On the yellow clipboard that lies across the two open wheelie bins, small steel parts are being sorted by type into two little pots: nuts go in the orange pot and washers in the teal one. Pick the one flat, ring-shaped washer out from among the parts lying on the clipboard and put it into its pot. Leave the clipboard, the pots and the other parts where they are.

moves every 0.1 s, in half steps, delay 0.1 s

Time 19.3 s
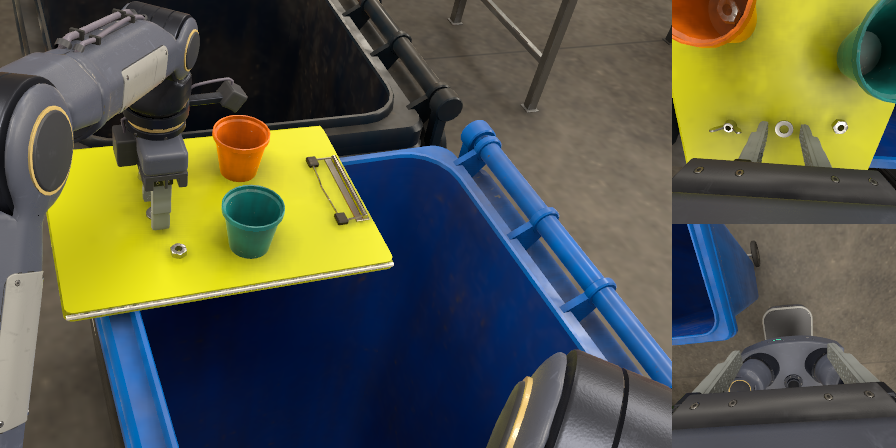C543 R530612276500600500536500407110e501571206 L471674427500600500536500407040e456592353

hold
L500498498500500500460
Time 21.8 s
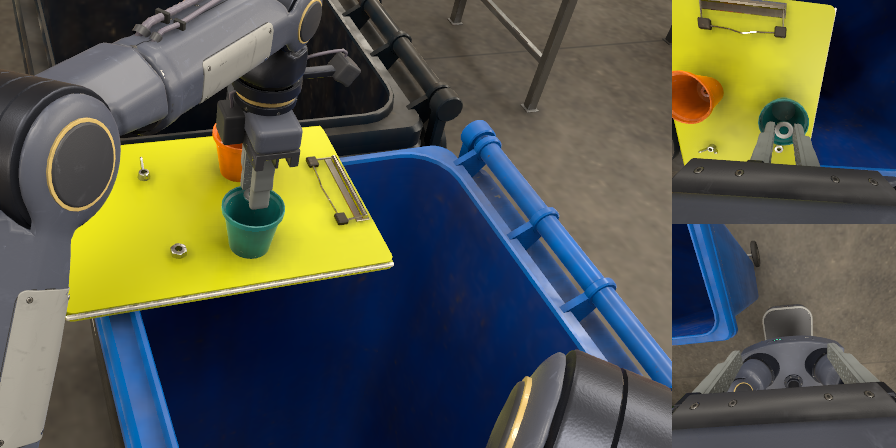C543 R530612276500600500536500407110e501571206 L500655418500600500536500407023e464589349

L498540498
L498532498
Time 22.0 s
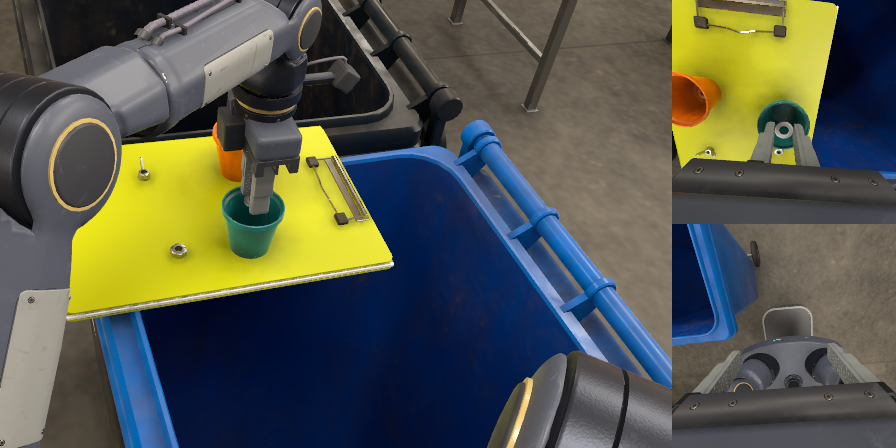C543 R530612276500600500536500407110e501571206 L500658418500600500536500407023e464590350

L498520498
L499512496500500500510
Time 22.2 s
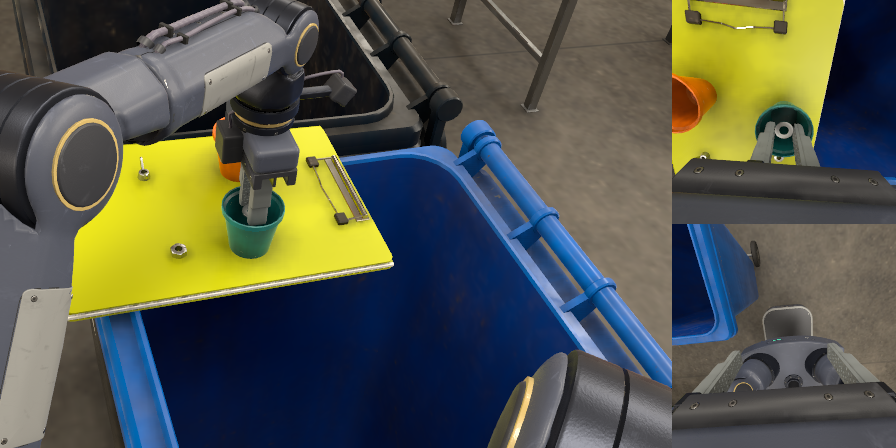C543 R530612276500600500536500407110e501571206 L500662419500600500536500407023e464590350

L499506496500500500503
hold
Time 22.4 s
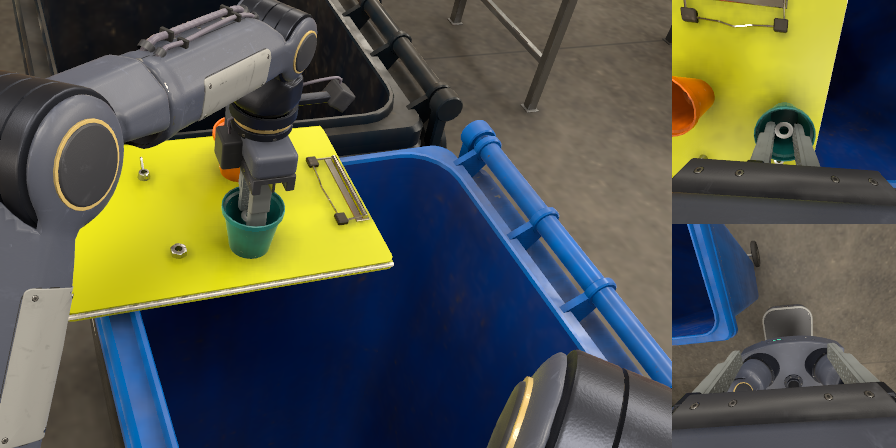C543 R530612276500600500536500407110e501571206 L500663419500600500536500407023e464590350

L500500498
hold
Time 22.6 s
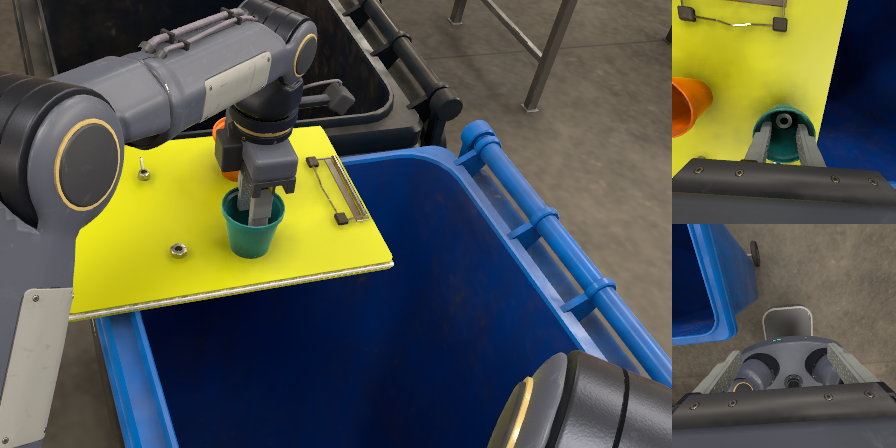C543 R530612276500600500536500407110e501571206 L500664419500600500536500407032e464590350

hold
hold
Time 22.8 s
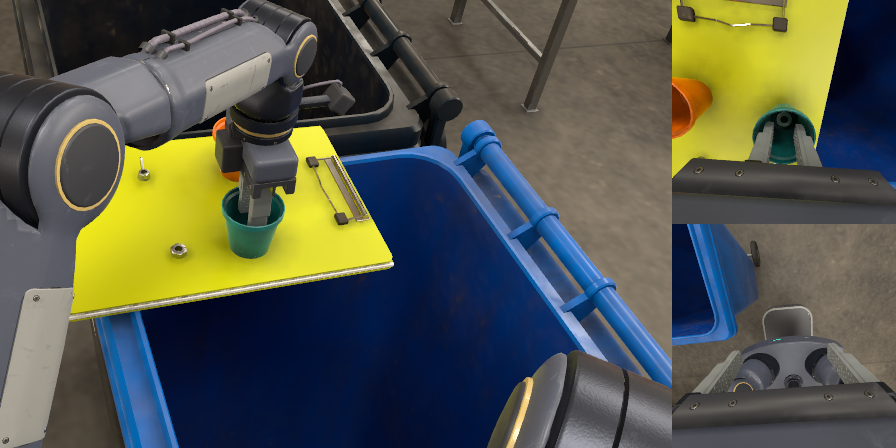C543 R530612276500600500536500407110e501571206 L500664419500600500536500407026e464591350

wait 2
L497488496
L497476496
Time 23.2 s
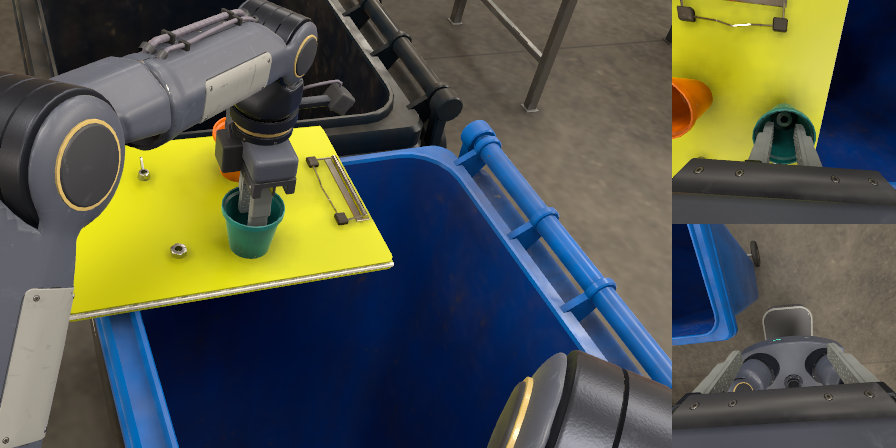C543 R530612276500600500536500407110e501571206 L500664419500600500536500407026e464591350

L500460498
L499448496
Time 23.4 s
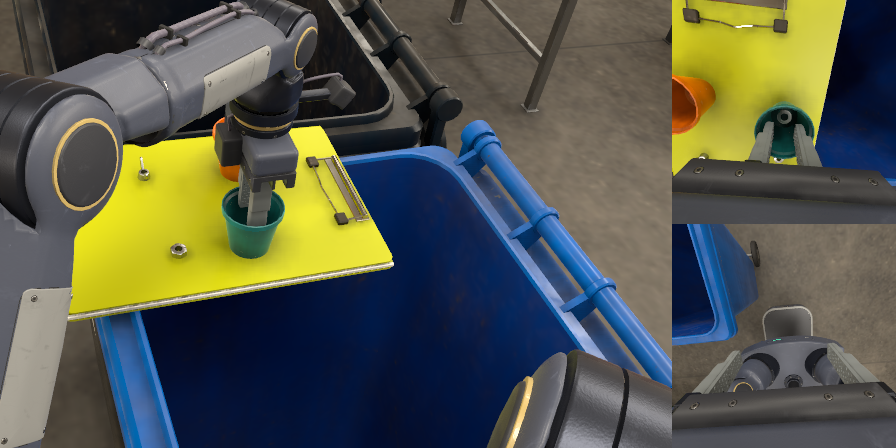C543 R530612276500600500536500407110e501571206 L500661419500600500536500407026e464590350

L499432494
L496420491502500500540
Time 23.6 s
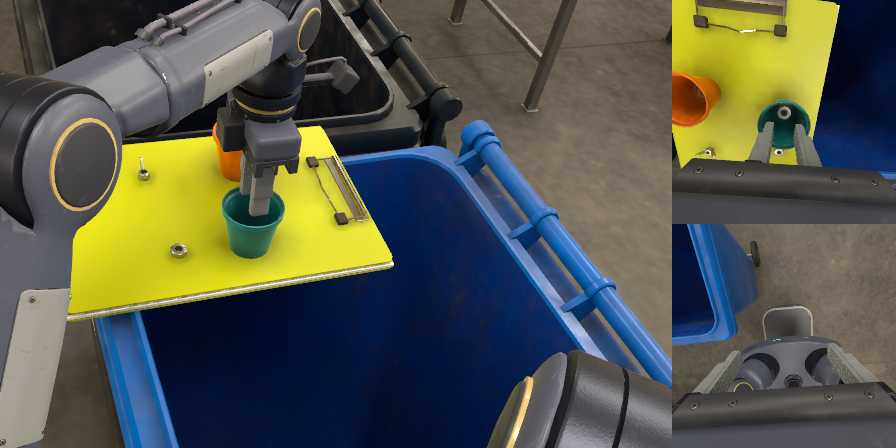C543 R530612276500600500536500407110e501571206 L500656419500600500536500407026e464590349

L495412485502500500540
L492414479500500500540
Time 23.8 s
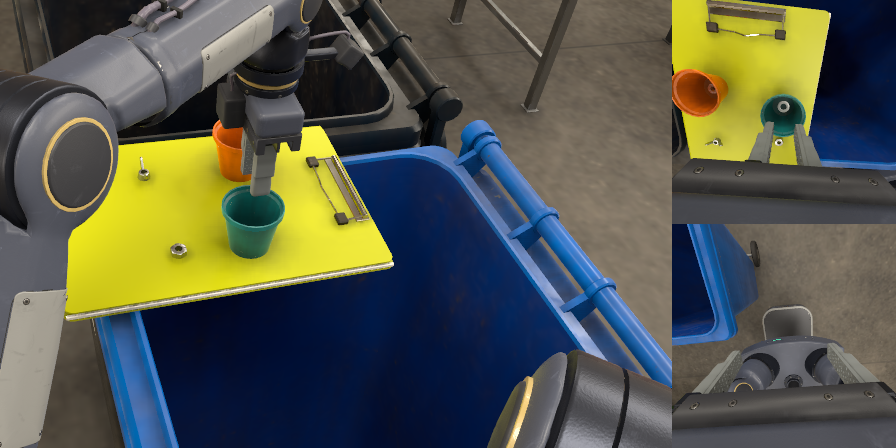C543 R530612276500600500536500407110e501571206 L499647418500600500536500407027e463589348

L492432479500500500536
L492452481
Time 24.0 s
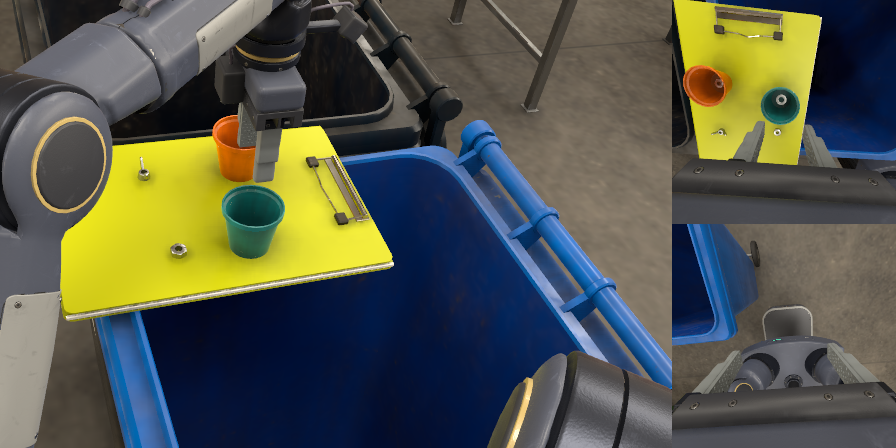C543 R530612276500600500536500407110e501571206 L499638416500600500536500407056e463587346

L495476487
hold
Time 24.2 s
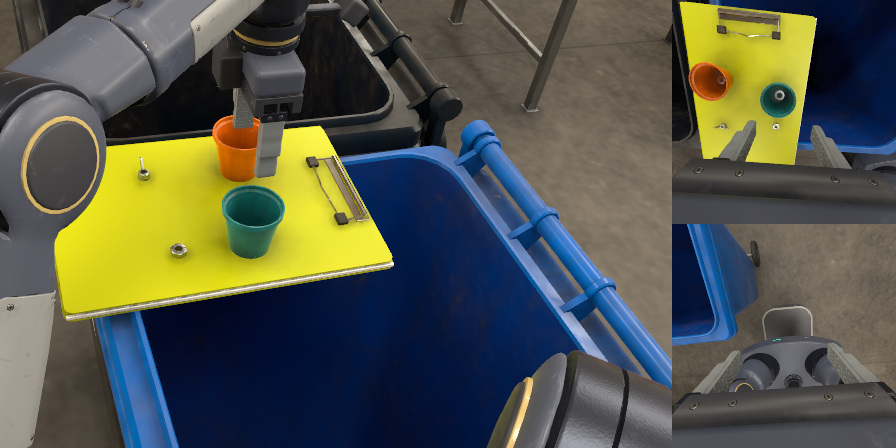C543 R530612276500600500536500407110e501571206 L498635414500600501536501407070e462586345

hold
hold
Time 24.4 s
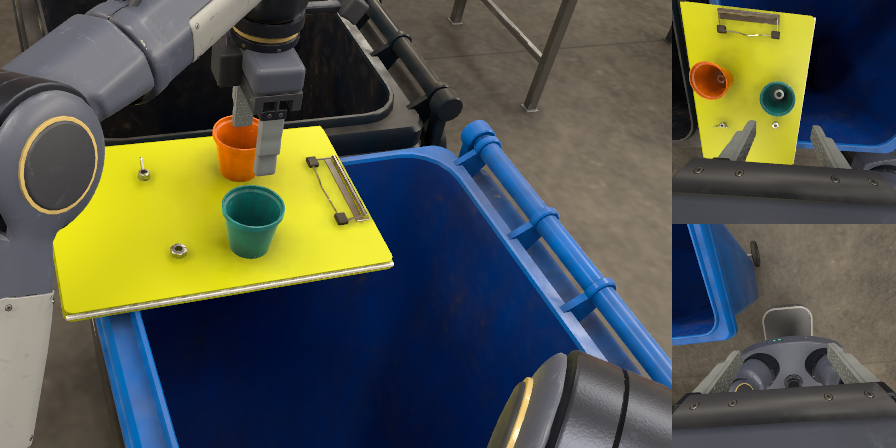C543 R530612276500600500536500407110e501571206 L498634414500600501536500407070e462586345

hold
hold
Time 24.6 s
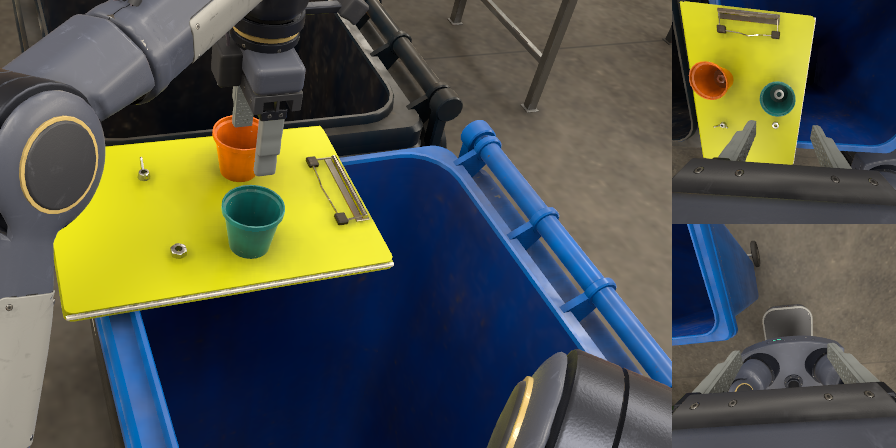C543 R530612276500600500536500407110e501571206 L498634414500600500536500407070e462586345

hold
hold
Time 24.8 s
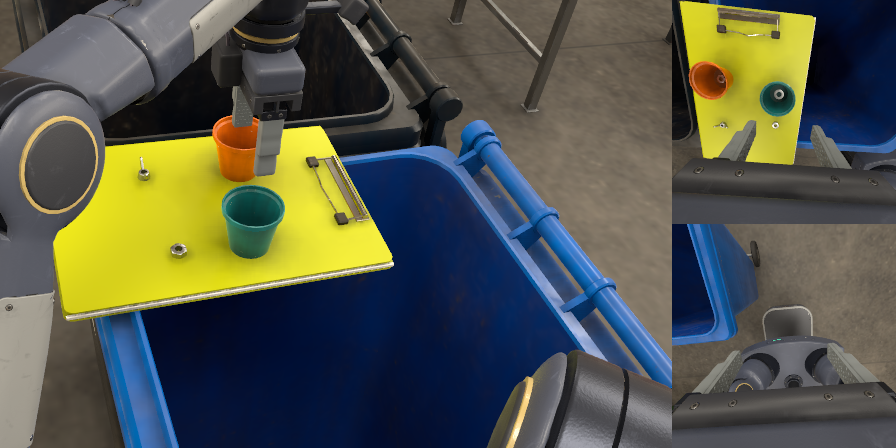C543 R530612276500600500536500407110e501571206 L498634414500600500536500407070e462586345

hold
hold
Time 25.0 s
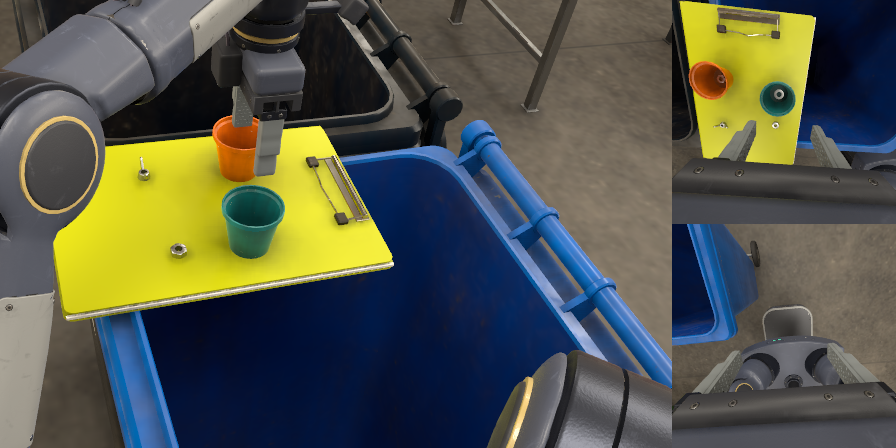C543 R530612276500600500536500407110e501571206 L498634414500600500536500407070e462586345

done
